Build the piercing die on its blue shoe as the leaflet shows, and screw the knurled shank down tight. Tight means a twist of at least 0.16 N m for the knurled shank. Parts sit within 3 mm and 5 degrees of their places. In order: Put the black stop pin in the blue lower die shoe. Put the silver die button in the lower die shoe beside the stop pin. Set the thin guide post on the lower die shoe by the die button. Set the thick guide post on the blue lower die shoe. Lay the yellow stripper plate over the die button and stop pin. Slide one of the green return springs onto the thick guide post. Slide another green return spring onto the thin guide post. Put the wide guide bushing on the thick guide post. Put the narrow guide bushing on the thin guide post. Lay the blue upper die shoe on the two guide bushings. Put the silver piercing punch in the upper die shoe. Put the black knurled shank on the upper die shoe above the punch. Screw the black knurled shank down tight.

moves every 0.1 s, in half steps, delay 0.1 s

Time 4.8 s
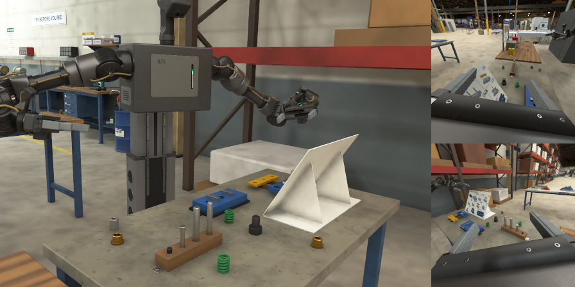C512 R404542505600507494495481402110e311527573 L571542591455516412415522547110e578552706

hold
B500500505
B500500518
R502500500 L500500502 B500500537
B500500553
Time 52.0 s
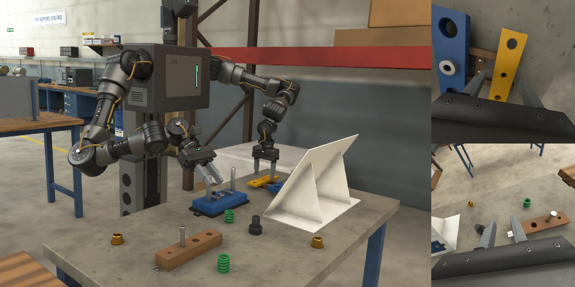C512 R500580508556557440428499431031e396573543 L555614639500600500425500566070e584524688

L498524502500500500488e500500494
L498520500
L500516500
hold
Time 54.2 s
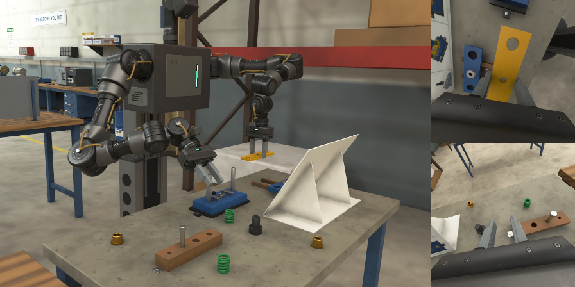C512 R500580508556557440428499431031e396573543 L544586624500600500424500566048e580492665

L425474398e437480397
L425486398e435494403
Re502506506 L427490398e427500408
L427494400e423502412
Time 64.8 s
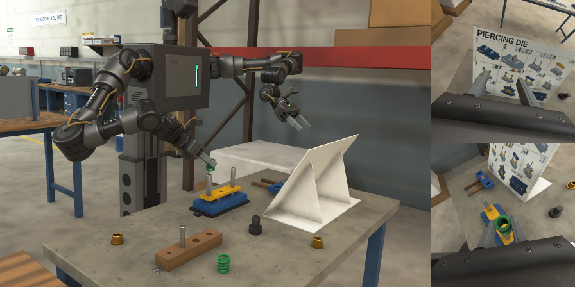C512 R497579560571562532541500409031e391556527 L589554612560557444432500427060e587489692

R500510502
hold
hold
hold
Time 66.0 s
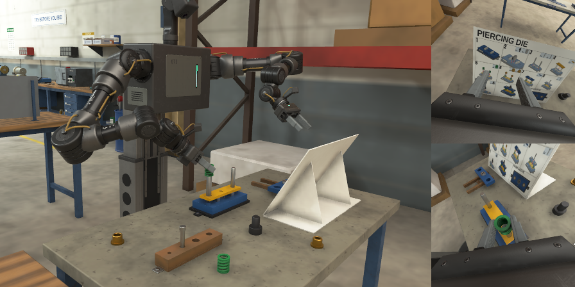C512 R496584561571562532541500409031e389558530 L589554612560557444432500427060e587489692

R500506500
hold
hold
hold
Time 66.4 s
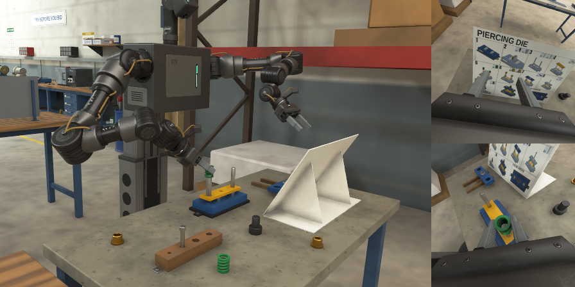C512 R496585560571562532541500409031e389559530 L589554612560557444432500427060e587489692

R500512502
R500526502
R500548500
R500562500
R500566500
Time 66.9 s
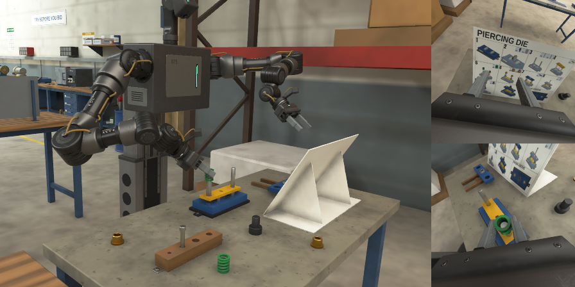C512 R497590561571562532541500409031e388561532 L589554612560558444432500427060e587489692

R500556500
R500542498498500502500
R500530500498500502513
hold
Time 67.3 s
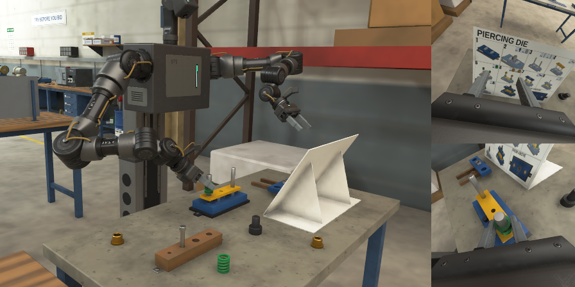C512 R497601561571562532541500409031e386566538 L589554612560558444432500427060e587489692

hold
R498500500
R496498498
R486488493
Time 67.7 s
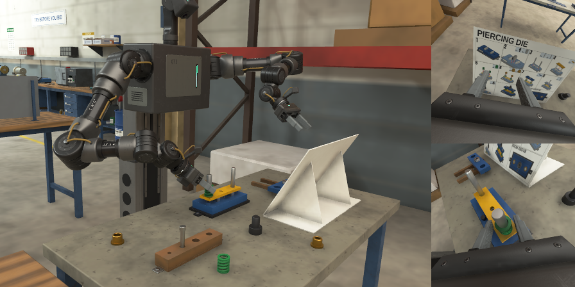C512 R497603561571563532541500409044e386566538 L589554612560557444432500427060e587489692

R473476485
R460468470500504500500
R460466454500508500510
R474472429500520500500
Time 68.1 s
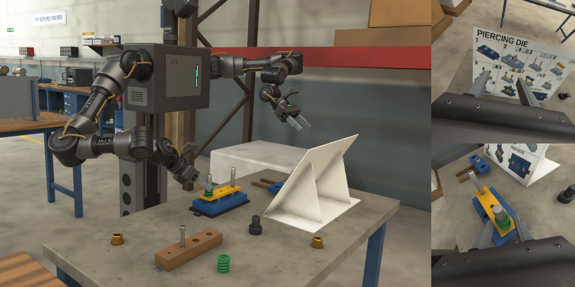C512 R492599558571563532541500409044e382562536 L589555612560558444432500427060e587489692

R493482412500530500500
R509494405500538500500e488498505
R515500409500542500500
R518504415500544502500
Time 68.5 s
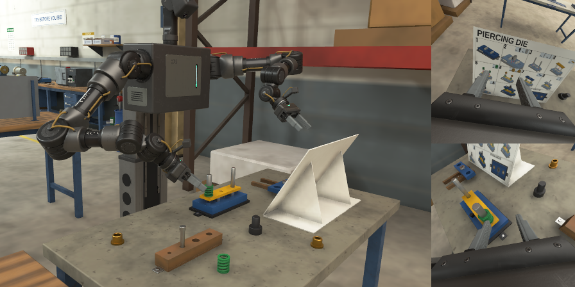C512 R489595545575563521528500404054e376557534 L588554612560557444432500427060e587489692

R518504419498544502500
R518504423498544500500
R518504427500546500500
R516504429500546500500
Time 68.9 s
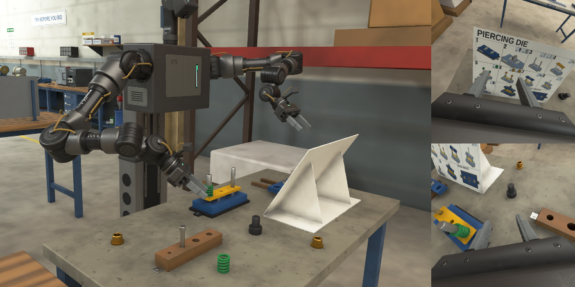C512 R493596527577564498497500400054e378560536 L589554612560557444432500427060e587489692

R514504431500544502500
R513504433498544502500
R512504431500544502500
R513504433500546500500
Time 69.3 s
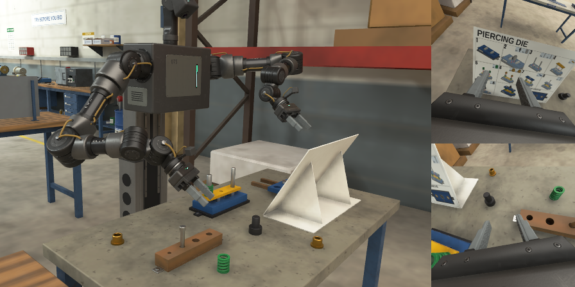C512 R496597514573564476469500405054e383564538 L589554612560557444432500427060e587489692

R513504433500544500500
R513504435498544500500e549534519
R510504431500544502500e553530517
R510504431500544502500
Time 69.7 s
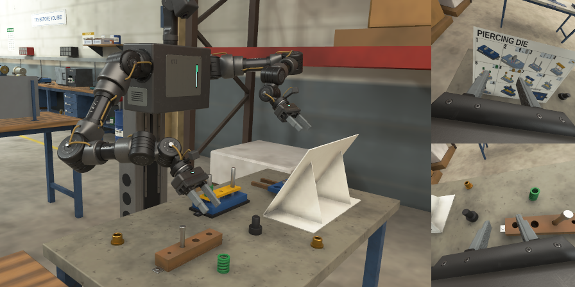C512 R498598503564565459446500416054e390570540 L589554612560557444432500427060e587489692

R510504429500544502500
R512506427500544500500
R514506425500544500500
R514510419500546500500
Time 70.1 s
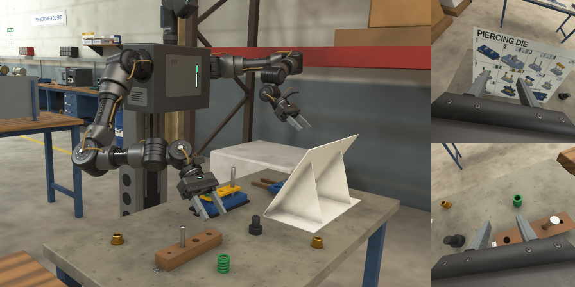C512 R500599488547565441422500437054e401573541 L589554612560557444432500427060e587489692

R514516415498544502500
R514526415498540500500
R514534423498532500500
R511534445500520500500
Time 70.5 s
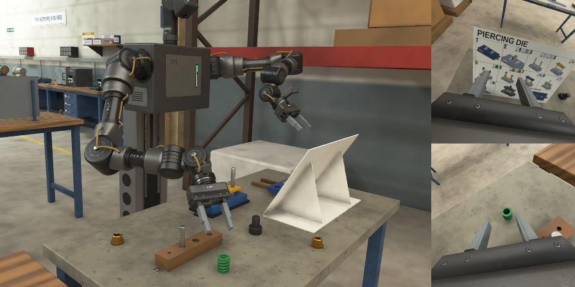C512 R503602473529566430408500461054e413568535 L589554612560557444432500427060e587489692

R506526470
R503516488
R502508496
hold
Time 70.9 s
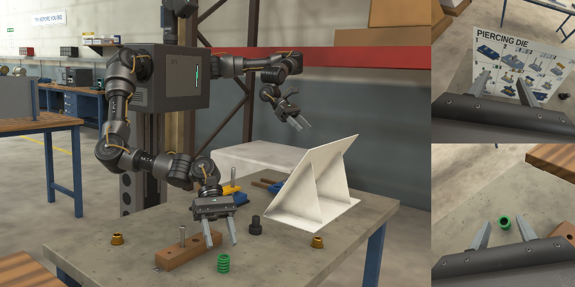C512 R504607465522566428405499470054e420567534 L589555612560558444432500427060e587489692

hold
hold
R504514492
R505530486
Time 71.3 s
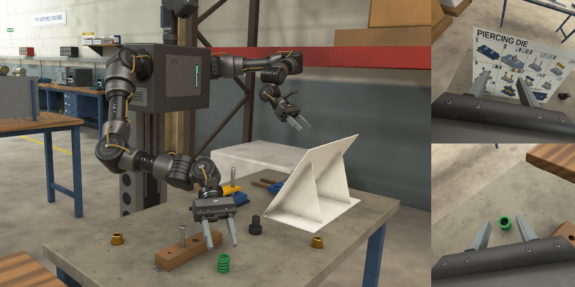C512 R505608465523566428405499470054e420567534 L589554612560558444432500427060e587489692

R507542482500500498500
R505544482500500498488e522506509
R503534486
R504520492
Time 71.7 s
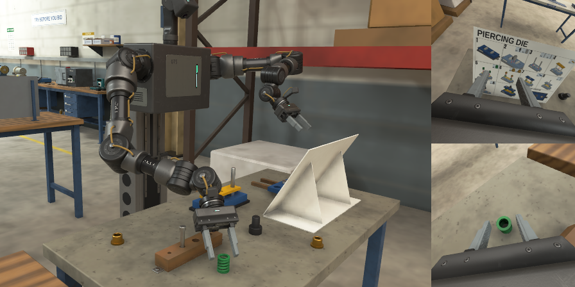C512 R506613462523566428405500470054e424567534 L589554612560557444432500427060e587489692

hold
R500502500
hold
R498500500500500500478
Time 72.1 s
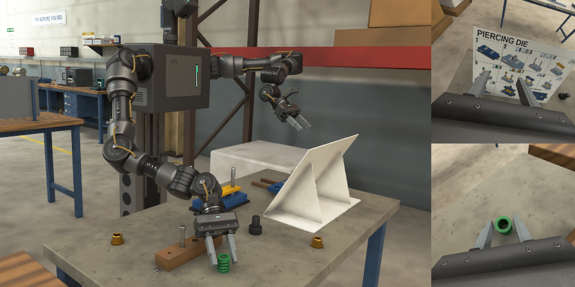C512 R506617460523565428405500470042e426567535 L589554612560557444432500427060e587489692

hold
R500500500
hold
R500490502
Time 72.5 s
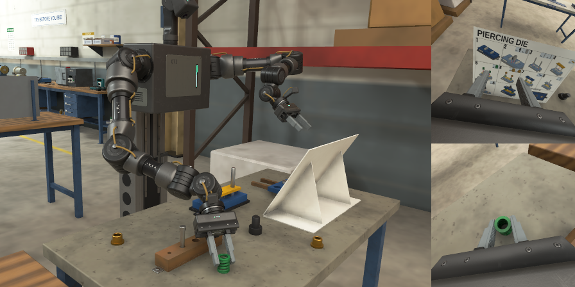C512 R506617461523565428405500470031e425567535 L589554612560557444432500427060e587489692

R500474504
R501456520500496500500
R504444546500488500500
R510444580500480500500
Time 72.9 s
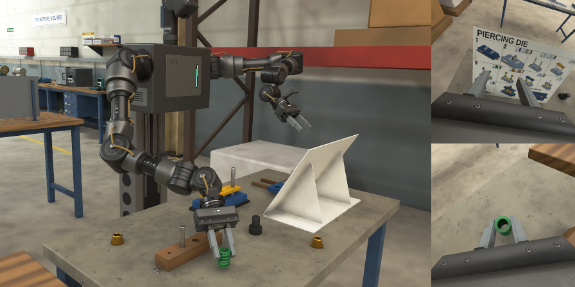C512 R506612463524566428405500468031e424567534 L589555612560558444432500427060e587489692

R513448601500472500500
R514458617500466500500e449522523
R516464621500462500500e453526528
R516468623500460500500e460528532
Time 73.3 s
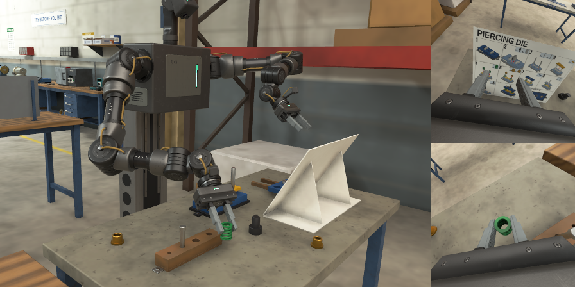C512 R508604479535565433411500454031e414569536 L589554612560557444432500427060e587489692

R516468619500458500500e468528536
R516470615500456500500e478530541
R516470611500456500500e488532545
R516472609500456500500
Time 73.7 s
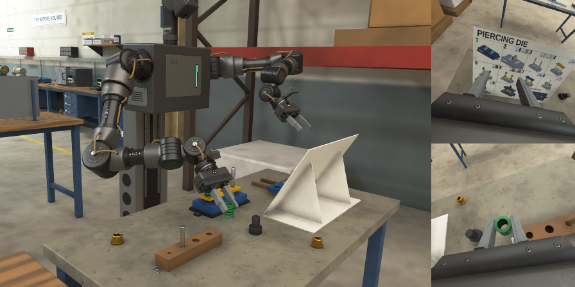C512 R511597501551565444426500433031e408574542 L589554612560558444432500427060e587489692

R514472609500456500500
R514474607502458500500
R514474609502456500500
R514474609502456500500
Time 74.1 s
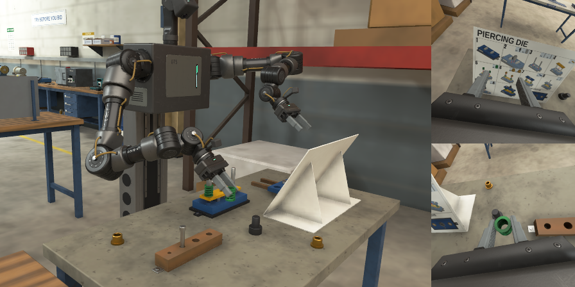C512 R514591524566565462450500413031e408579549 L589554612560558444432500427060e587489692

R512474612500456502500
R512472614500456502500e529464448
R512470616500456502500e528444426
R510470620502456502500e534430414
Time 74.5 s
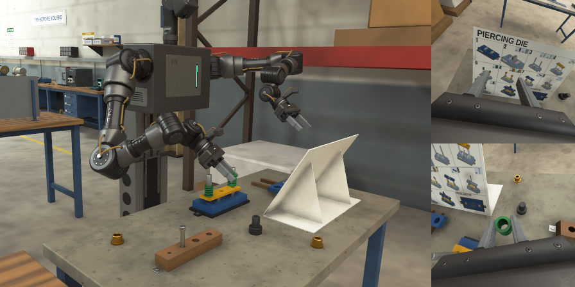C512 R516586544574565481476499403031e413576544 L589554612560557444432500427060e587489692

R508470624502458502500e548426419
R509468630502460502500e568424426
R509468628502462502500e585422442
R508478620502468502500e586432460
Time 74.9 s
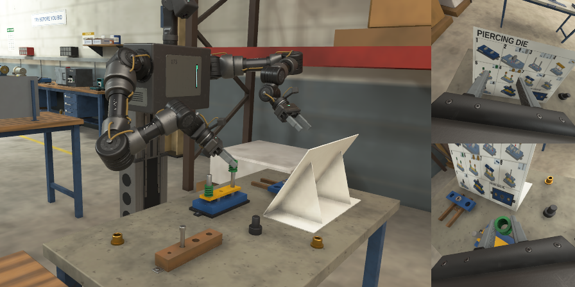C512 R518580567576565501502499400031e421563530 L589554612560557444432500427060e587489692

R507494602502476502500e571464488
R504510574502484500500e539500512
R502520542e505526522
R499520514e485528519
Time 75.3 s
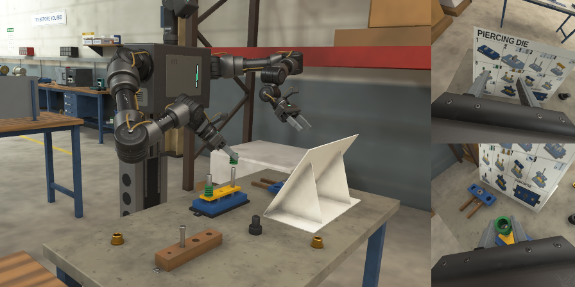C512 R519579585575565512516500401031e435556527 L589555612560558444432500427060e587489692

R500512502500500500500e485518513
Re492508506
R500502500
hold
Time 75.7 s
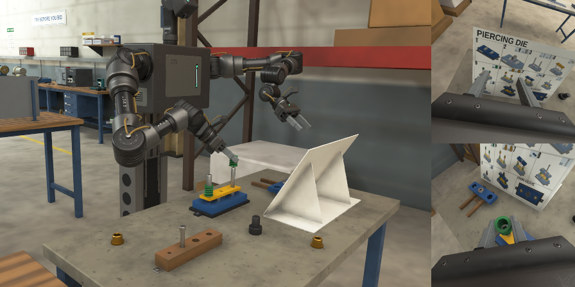C512 R519581585575565512516500401031e432559529 L589554612560557444432500427060e587489692

hold
hold
R500500500
R500502502500500502500
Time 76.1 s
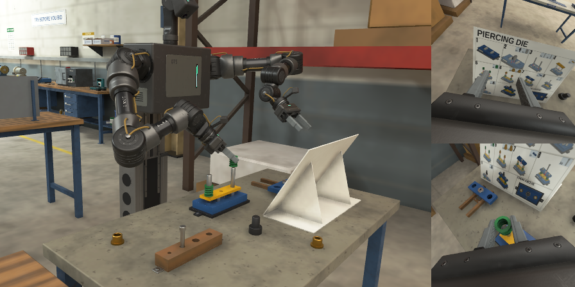C512 R519582585575565512516500401031e432560529 L589554612560557444432500427060e587489692

R502506502
R502508502
R500510502
R498508500
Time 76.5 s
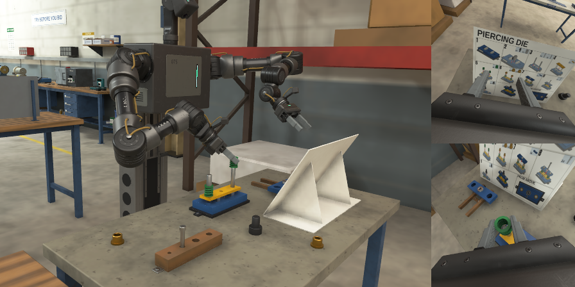C512 R520583586574566512516500401031e433560530 L589555612560558444432500427060e587489692

R498508500
R500508500
R500508500
hold
